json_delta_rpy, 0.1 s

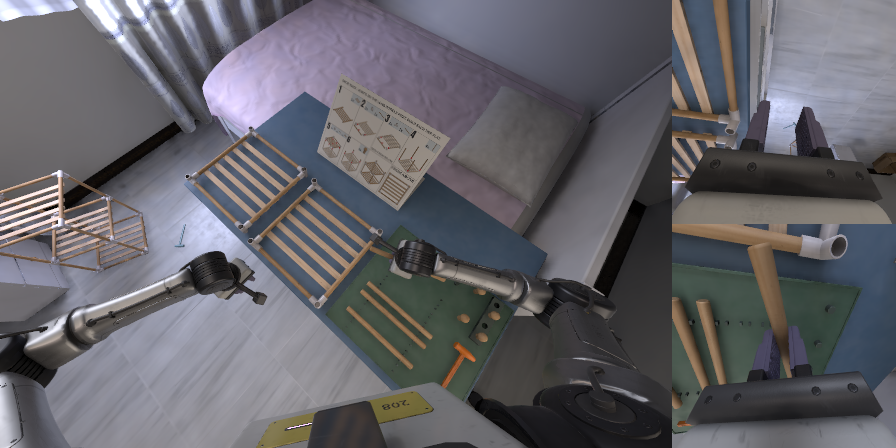R 331 -225 91, 21 -3 -98, 82 -54 19, 14. L 341 244 112, 1 -1 -100, -63 78 -1, 34. Base. Camera 215 -10 784, 36 -6 -93, -17 -98 0

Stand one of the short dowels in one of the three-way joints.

{"right": {"position": {"x": 22.2, "y": 19.0, "z": 5.5}, "rotation": {"roll": -3.7, "pitch": -4.6, "yaw": 7.3}, "grip": 0.00}, "left": {"position": {"x": -0.7, "y": 1.9, "z": 0.9}}}
